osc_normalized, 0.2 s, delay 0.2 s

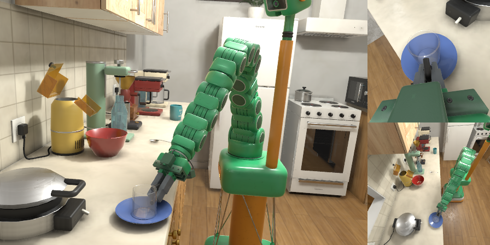R 397 703 42, 38 67 -64, 87 -50 0, 15. Camera 295 1502 430, 4 -98 -22, -100 -6 6

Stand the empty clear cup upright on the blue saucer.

[0.000, 0.000, 0.000, -0.004, -0.004, -0.002, 0.10]
